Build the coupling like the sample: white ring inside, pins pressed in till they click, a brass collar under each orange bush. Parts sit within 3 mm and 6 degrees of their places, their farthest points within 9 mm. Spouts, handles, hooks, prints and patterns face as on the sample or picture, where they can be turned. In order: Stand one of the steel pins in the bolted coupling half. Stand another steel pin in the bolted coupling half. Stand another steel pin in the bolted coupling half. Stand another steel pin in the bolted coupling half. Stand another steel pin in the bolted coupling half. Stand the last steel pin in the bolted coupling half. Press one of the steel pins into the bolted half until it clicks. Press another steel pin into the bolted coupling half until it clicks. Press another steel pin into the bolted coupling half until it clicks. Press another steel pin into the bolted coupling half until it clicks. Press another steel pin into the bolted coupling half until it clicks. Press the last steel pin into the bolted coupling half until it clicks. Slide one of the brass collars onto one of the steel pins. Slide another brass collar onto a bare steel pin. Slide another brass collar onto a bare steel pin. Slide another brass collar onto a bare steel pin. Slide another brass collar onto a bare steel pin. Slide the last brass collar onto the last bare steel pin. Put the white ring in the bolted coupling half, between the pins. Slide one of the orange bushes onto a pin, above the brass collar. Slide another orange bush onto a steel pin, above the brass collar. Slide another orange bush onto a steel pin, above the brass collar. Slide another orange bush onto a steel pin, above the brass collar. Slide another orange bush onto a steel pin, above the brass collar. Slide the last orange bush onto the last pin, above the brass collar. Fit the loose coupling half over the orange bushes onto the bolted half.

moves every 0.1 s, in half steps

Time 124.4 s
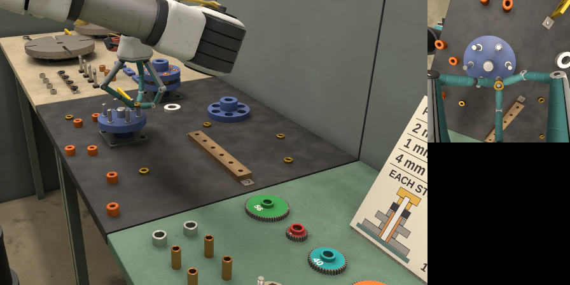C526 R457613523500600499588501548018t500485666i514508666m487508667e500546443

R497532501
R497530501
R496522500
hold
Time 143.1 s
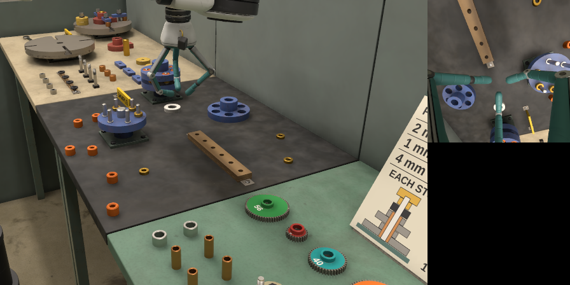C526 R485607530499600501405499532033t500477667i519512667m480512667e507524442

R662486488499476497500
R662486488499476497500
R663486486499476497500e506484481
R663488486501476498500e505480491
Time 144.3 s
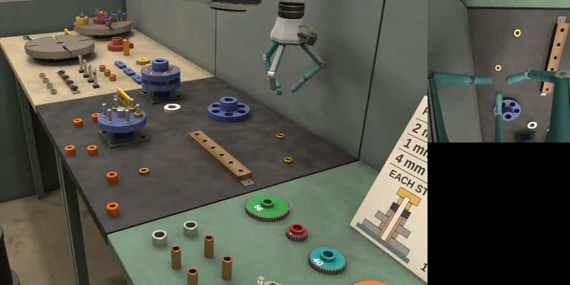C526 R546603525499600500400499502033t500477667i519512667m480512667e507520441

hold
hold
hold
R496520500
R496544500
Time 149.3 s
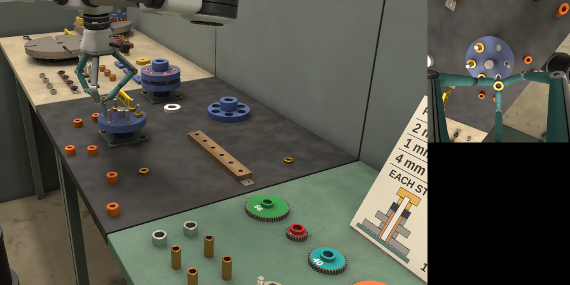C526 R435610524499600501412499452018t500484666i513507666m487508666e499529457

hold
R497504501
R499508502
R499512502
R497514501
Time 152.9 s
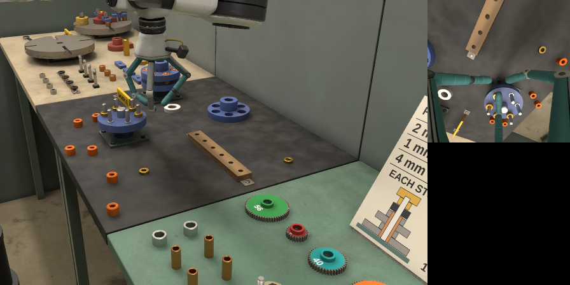C526 R471611514499600501413499451032t500478668i519511668m480511668e509525433

R656534453
R657534454499498497500
R657532454
R657532454
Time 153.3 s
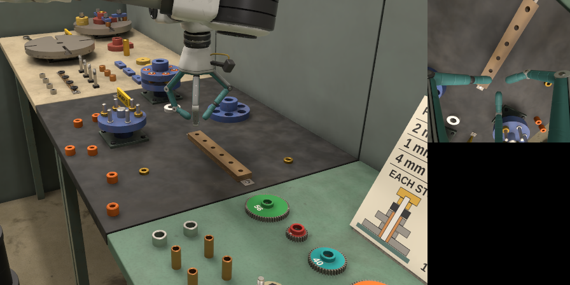C526 R496616507499600500413499451032t500478668i519511668m480511668e510525419

R657532454e501496448
R656532453e501496462
R655532455501498498500
R655532455
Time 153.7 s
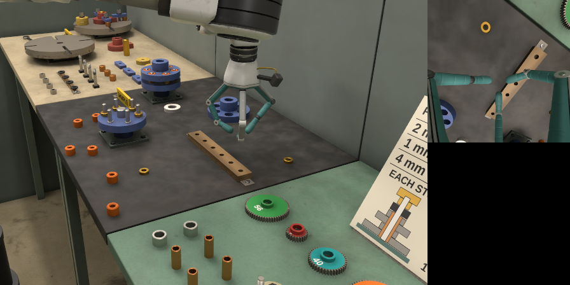C526 R518621501499600500413499450032t500478668i519511668m480511668e511524412

R652532456
R638528460
R614520467
R577512476
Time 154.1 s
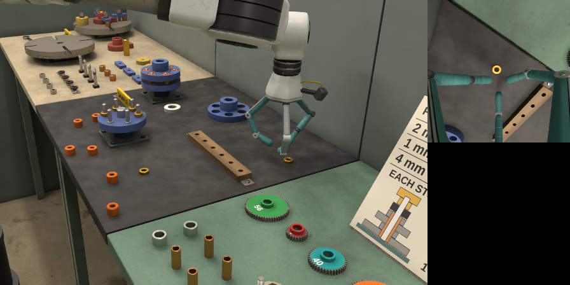C526 R543626494499600501414499450032t500478668i519511668m480511668e510526411

R542506486
hold
hold
hold
hold
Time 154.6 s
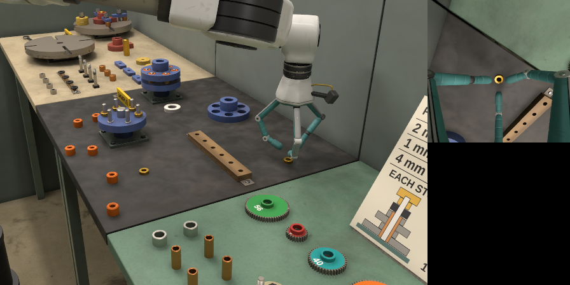C526 R547627492500600501414500450032t500478668i519511668m480511668e510527412

R496514500
R496530500
R496542498e499514518
R498542499e498516517
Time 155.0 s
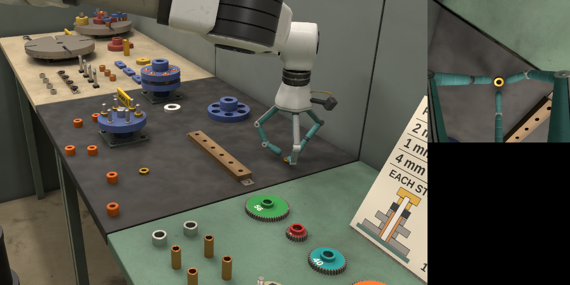C526 R547631492499600501414500450032t500478668i519511668m480511668e510528413

R498530499
hold
hold
Rt500502501i498498500m502499500
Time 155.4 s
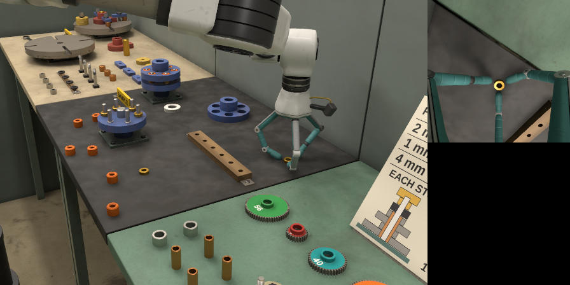C526 R547634493500600501414500450031t500478667i519511667m480511668e510529414

Rt500508501i496497500m507496500
Rt500504501i496498500m505497500
Rt500504501i496498500m504498500
Rt500503501i496498500m504498500
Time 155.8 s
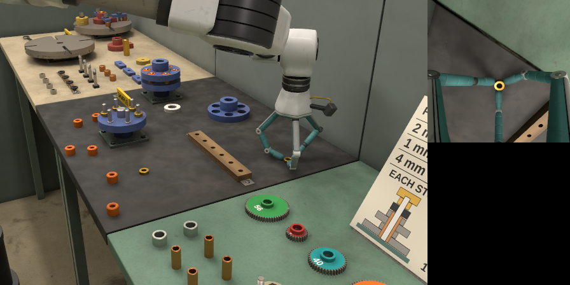C526 R547634493500600501414501450020t500485667i515508667m486508668e510529414

Rt500501500i499500499m502499499
Rt500502499i496498498m504498498
Rt500502498i495498497m505497497
hold
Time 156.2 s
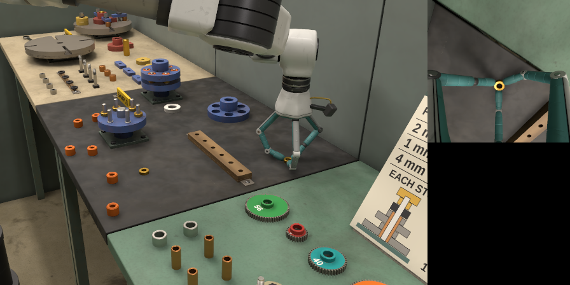C526 R547635493500600501414500450018t500486666i514508667m487508667e510529414

Ri496498498m504498498
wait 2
R491476500498498499500
R478452502498494499500
R440436513500482500500
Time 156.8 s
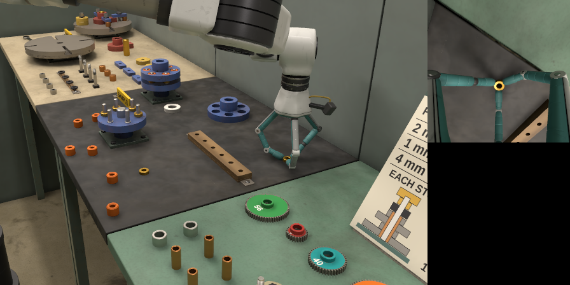C526 R547634492500600500414500449018t500485666i514508666m487508667e510528413

R399436522500470500500
R362448531500460500500
R343456537499454502500e502484492
R336462538499450502500e503486504
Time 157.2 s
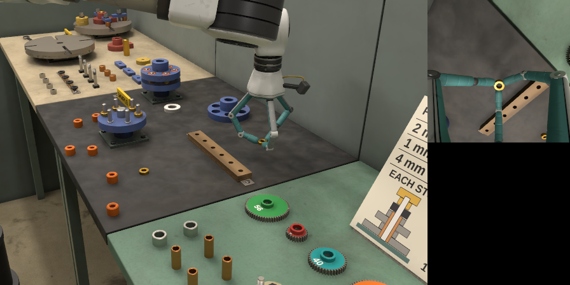C526 R529624497500600500425501434018t500485666i514508666m487508667e510525410

R333464538499450502500e503488520
R331464537499450502500e502494530
R331464537499450502500e500498541
R330464539501450503500e500496550
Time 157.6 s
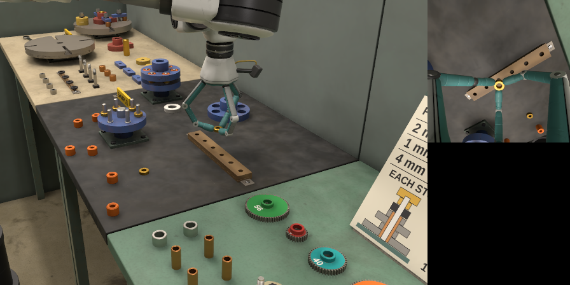C526 R503619503500600500445500416018t500485666i514508666m487508667e511524414

R333464538502450501500
R331464537502450501500
R331464537499450502500
R334466537499450502500
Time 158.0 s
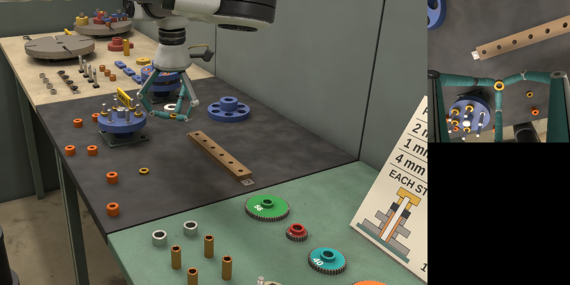C526 R480614508500600501467501406018t500485666i514508666m487508667e510523425

R341468536499452502500
R366478532502460501500
R396488523502468501500
R438496514
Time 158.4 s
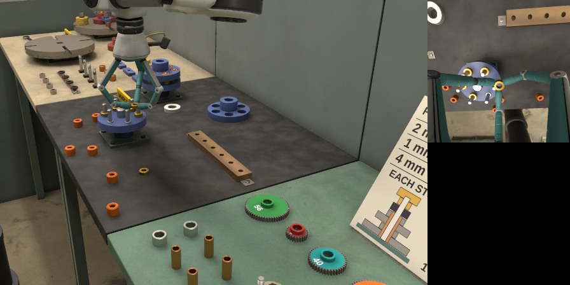C526 R455610514499600501493501400018t500485666i514508666m487508667e507524440

R468498505499490502500
hold
hold
hold
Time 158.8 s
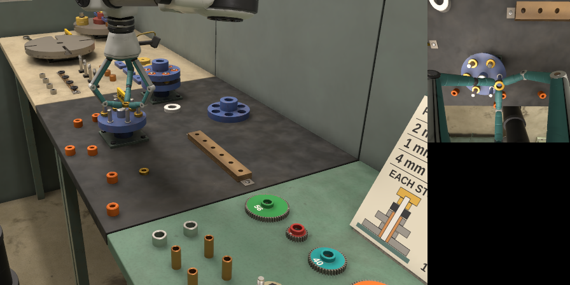C526 R451610515499600500498500400018t500485666i514508666m487508667e506524443

R497504501
R498510499
R498514499
R498514499
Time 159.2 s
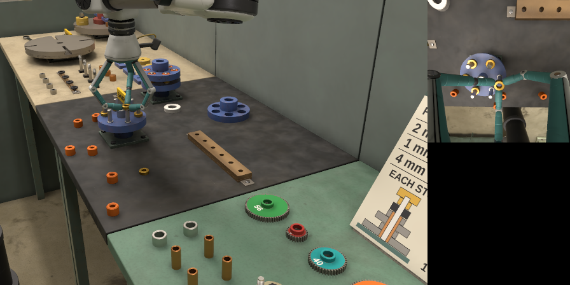C526 R451611515498600500498500400018t500485666i514508666m487508667e506525443

R497516501
R497520501
R496524500
R496530498e499510497
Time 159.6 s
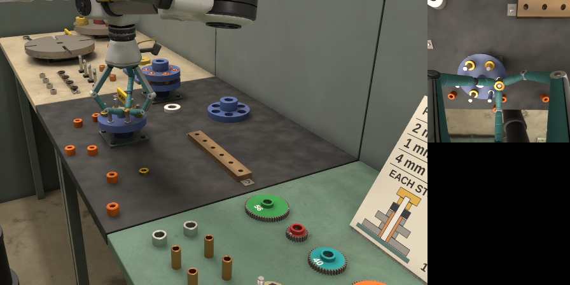C526 R451614515499600500498500400018t500485666i514508666m487508667e506527443

R497532501
R497530501
R497522501
hold
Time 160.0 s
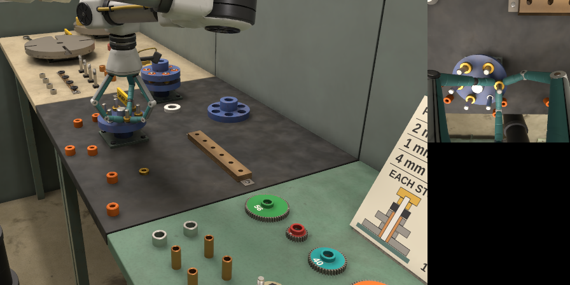C526 R451619515498600500498500400018t500486666i514508667m487508667e505529443

hold
hold
Ri498498499m502498499
Rt500501500i499499500m501499500
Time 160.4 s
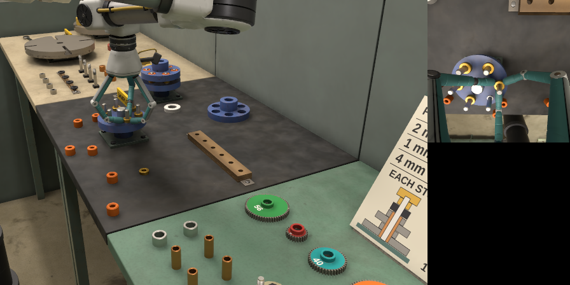C526 R451620515499600500498500400018t500486666i514508667m487508667e505529443

Rt500499500i500501500m499500500
Rt500498500i501501500m499501500
Rt500498500i501501500m498501500
Rt500497500i502501500m498501500
Ri502501500m498501500
Rt500498500m498501500
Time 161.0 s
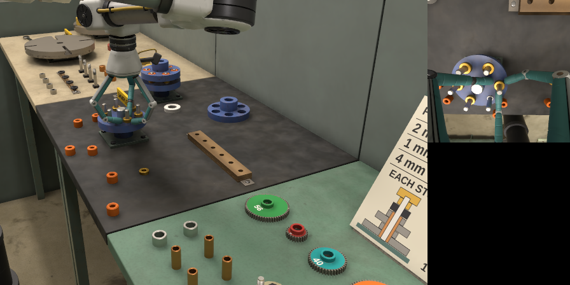C526 R451620515499600500498500400025t500481666i517510667m484509667e505529443

R498494499t500497501i502501500m497502500
R502474496500504500500t500496501i502502500m497502500
R511456488500510500500
R535452465500532500500
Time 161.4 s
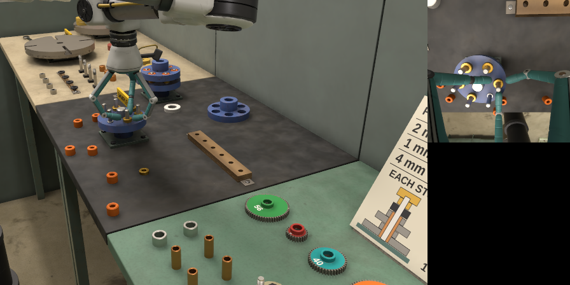C526 R452616514498600500495500400032t500477667i519512667m481511667e506528442

R564466437500556500500
R587492416500576500500
R597514407498584499500
R580532421498570499500
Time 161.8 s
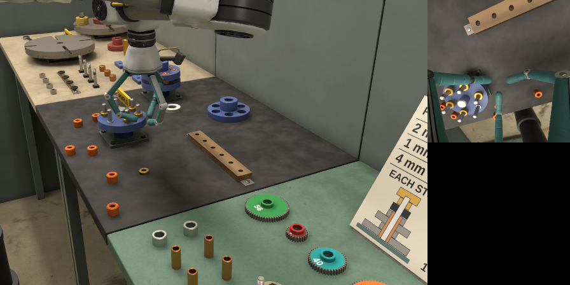C526 R465615502498600501457500410032t500477667i519512667m481511667e510526425

R556538444498550499500
R528530470498528499500
R511516488
hold
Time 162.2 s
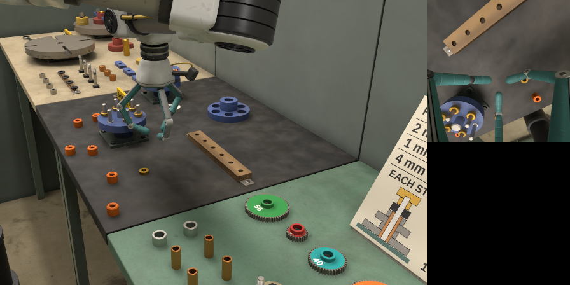C526 R471619496499600500443500418032t500477667i519512667m481511667e510528415

hold
hold
B500500499
B499507490
B498520474
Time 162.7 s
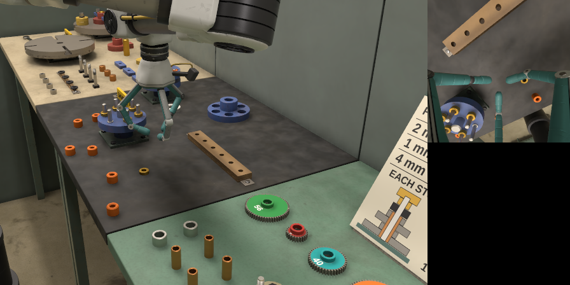C526 R471620496499600500442500419032t500477667i519512667m481511667e509528415

B498535456
B498546442
R488496509 B497552435
B497551435
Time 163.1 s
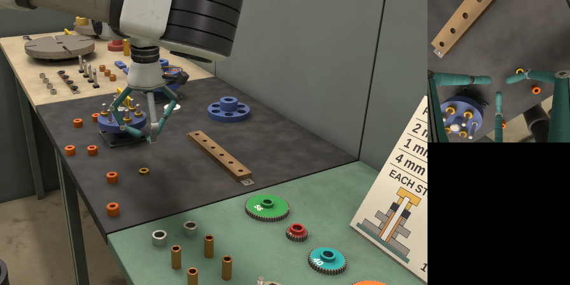C526 R465619493499600501430500428032t500477667i519512667m481511667e491529409

B497544443
B498532457
B498517475
hold
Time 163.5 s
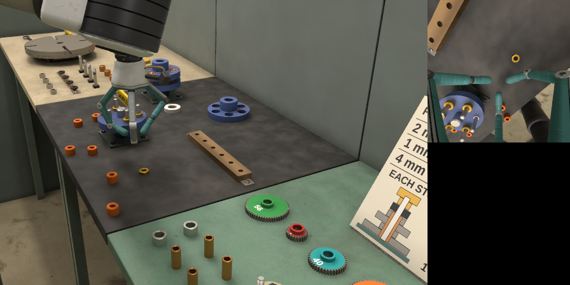C526 R458619492499600500422500438032t500477667i519512667m481511667e474528401

hold
hold
hold
hold
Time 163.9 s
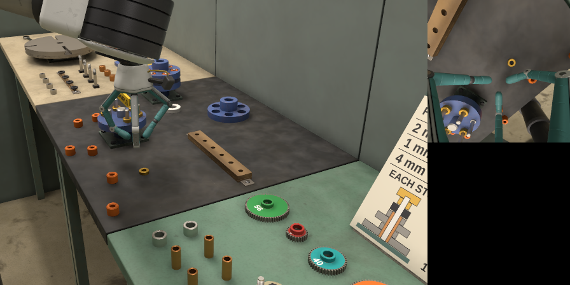C526 R460620489499600501422500438032t500477667i519512667m481511667e474528400

hold
hold
hold
hold
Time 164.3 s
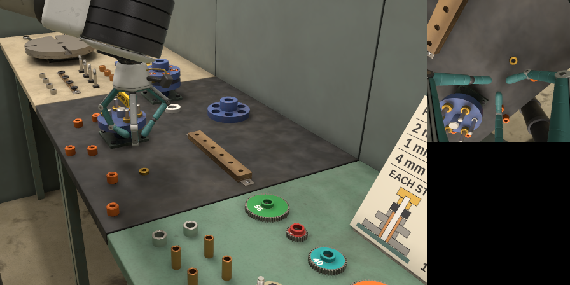C526 R459620491499600501422500438032t500477667i519512667m481511667e474528402

hold
R503506486500506500500
R508514473500510500500
R517526452498518499500
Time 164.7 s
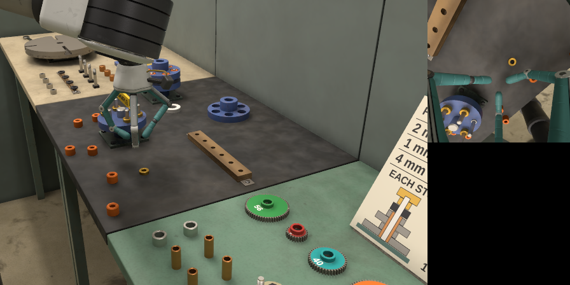C526 R460620489499600501420500439032t500477667i519512667m481511667e473529400

R524534440499524497500
R525534438499524497500
R520530447499520497500
R512518466
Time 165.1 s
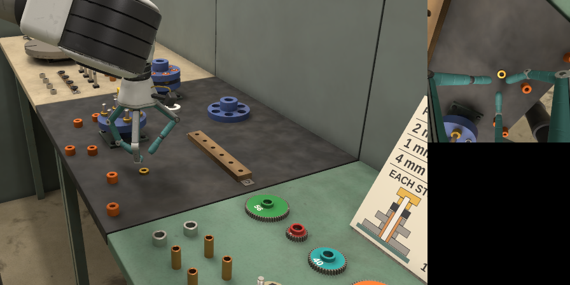C526 R464626480500600500414500449032t500477667i519512667m481511667e470530391

R504508484498506499500
hold
hold
R497498501
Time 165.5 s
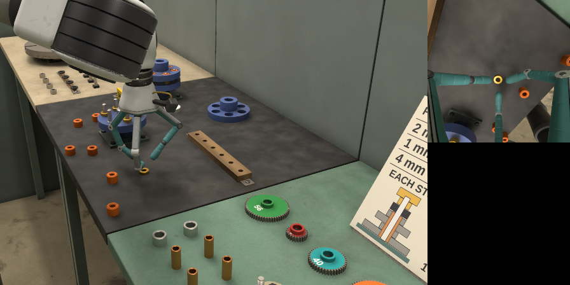C526 R465627477500600500412500452032t500477667i519512667m481511667e469530390

hold
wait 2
R495498504
hold
hold
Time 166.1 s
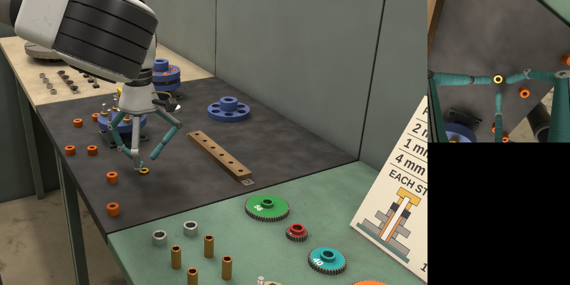C526 R465627478500600500412500452032t500477667i519512667m481511667e469531390

hold
hold
R497514501
R497532501
R497544501
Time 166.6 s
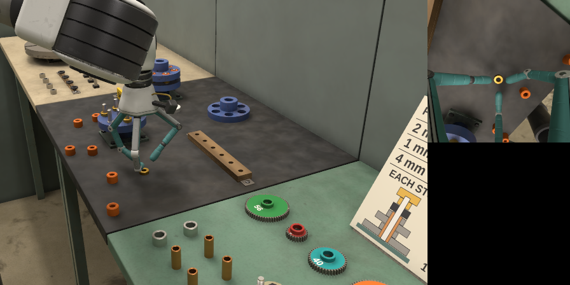C526 R465629478500600500412500452032t500477667i519512667m481511667e469531390

R497544501
R497530501
R497516501
hold
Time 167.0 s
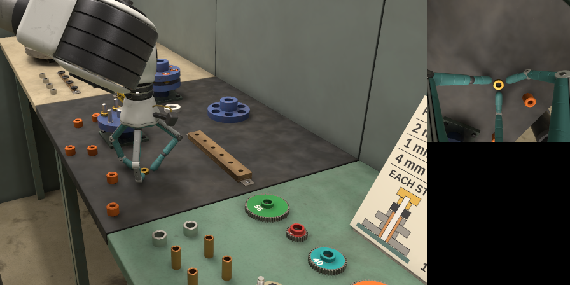C526 R465634478500600500412500452032t500478667i519512667m481511667e469534391

Rt500502501i498498500m502499500
Rt500507501i493496500m507496500
Rt500500501i499499500m501499500
Rt500502499i496498498m504498498
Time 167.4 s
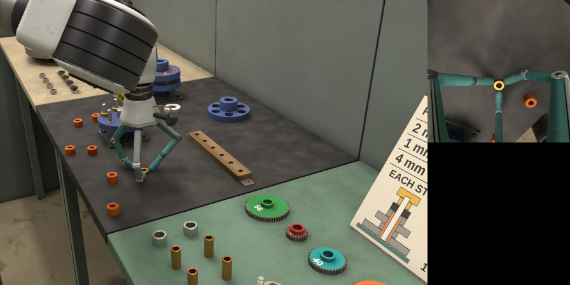C526 R465635478501600500412500452022t500483666i515509667m485509667e469534391

Rt500503499i495497498m505497498
hold
R497500501
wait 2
R495478502
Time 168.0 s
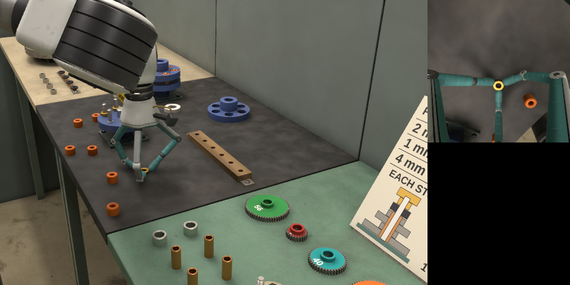C526 R465635478500600500412500452018t500484666i513508666m487507666e469534391

R491456509
R476432532
R457420561e524476547
R439418590500500500500e532482579
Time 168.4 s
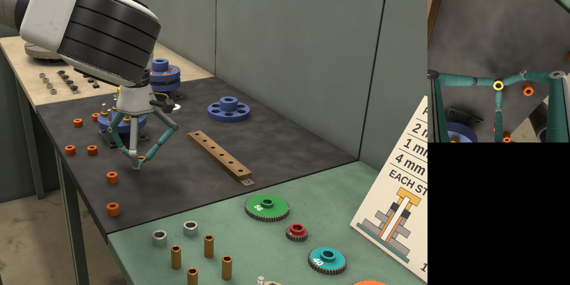C526 R462627482500600500412500452018t500484666i513508666m487507666e471532394

R428422606e535484603
R421426614e532488616
R420428616e527486625
R421430612
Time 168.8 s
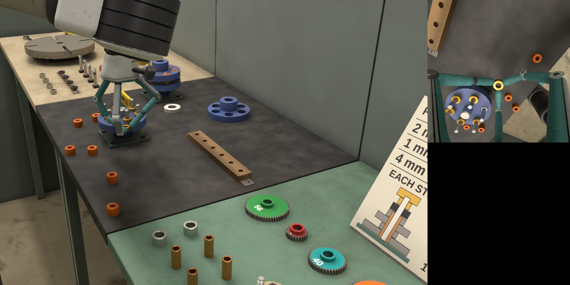C526 R453617496500600500412500452018t500484666i513508666m487507666e476530412

R426436606
R440464584
R459494558
R476510530
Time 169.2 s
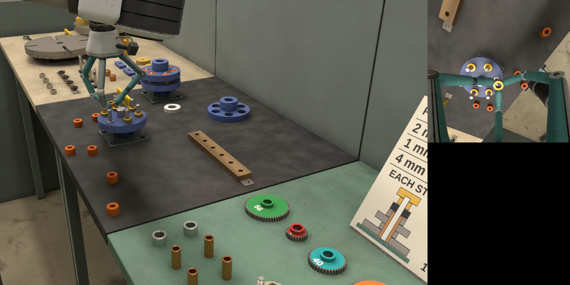C526 R441608513500600500412500452018t500484666i513508666m487507666e477529430

hold
hold
hold
hold
R497504501
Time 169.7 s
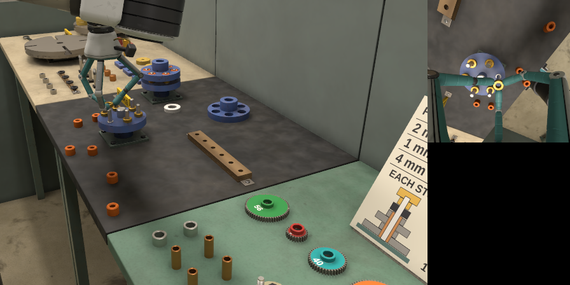C526 R440610515500600500412500452018t500484666i513508666m487507666e477530431

R497510501
R497514501
R497514501
R497516501
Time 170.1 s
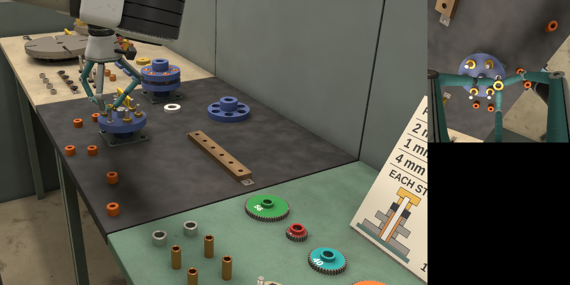C526 R440612515500600500412500452018t500484666i513508666m487507666e477531431

R497518501
R497524501
R497528501
R497530501
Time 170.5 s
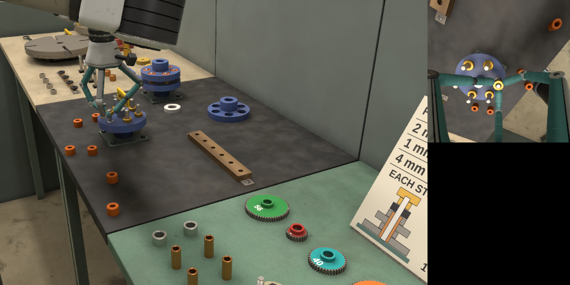C526 R440615515500600500412500452018t500484666i513508666m487507666e476533431

R497530501
R497522501
R497512501501500498500
hold
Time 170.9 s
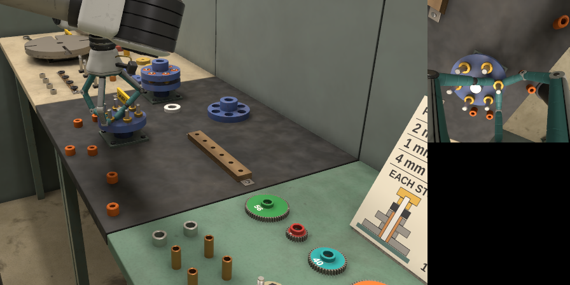C526 R440619515500600500412500452018t500484666i513508666m487507666e476535431

hold
R497500501
hold
Rt500501499i499499499m501499499
Rt500499500i499500500m501500500
R497498501i501501500m499501500
Rt500498500i502501500m498501500
Rt500498500i502501500m498501500
Rt500498500i502501500m498501500
Rt500499501i503501501m497502501
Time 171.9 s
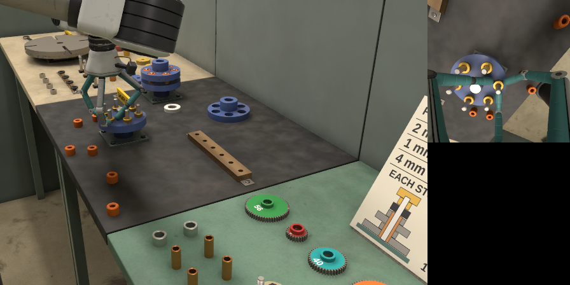C526 R440620515501600500412501452024t500481666i515509666m485509666e476536431

Rt500499501i502501501
R497488501t500494501i506503501m494503501
R497472501t500489502i510506502m490505502
R497446501t500486516i513508516m487507516
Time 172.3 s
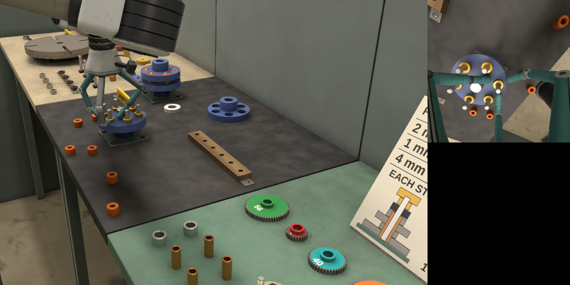C526 R440618515501600500412501452038t500474668i522512668m478512668e476535431

R497422501t500490516
R497412501t500495510m496503510
R497418501
R497440501
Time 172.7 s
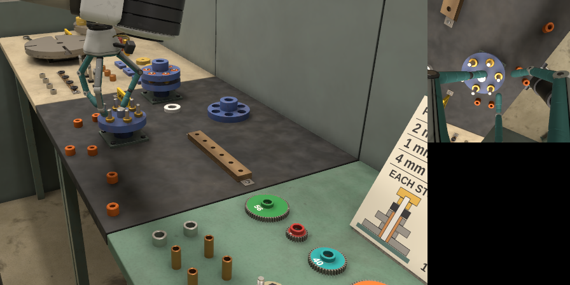C526 R440606515501600501412501452060t500464683i532518683m468518683e477528431

R497464501
hold
hold
hold
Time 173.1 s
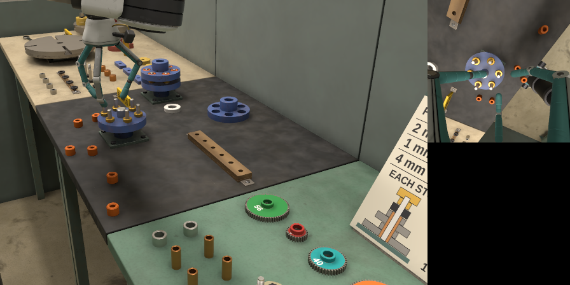C526 R440602515501600500412501452060t500464683i531518683m468518683e478526431

hold
Rt500497502i502501502m498501502
Rt500483510i514508510m486508510
Rt500462516i530517516m471517516
Rt500452512i540523513m460523513
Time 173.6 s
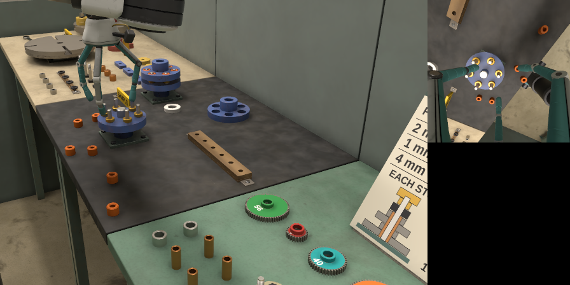C526 R440602515501600500412501452120t500431699i557533698m444533698e478526432

Rt500468505i534520505m466520505
Rt500481500i519511500m480511500
Rt500493499i507504499m493504499
hold
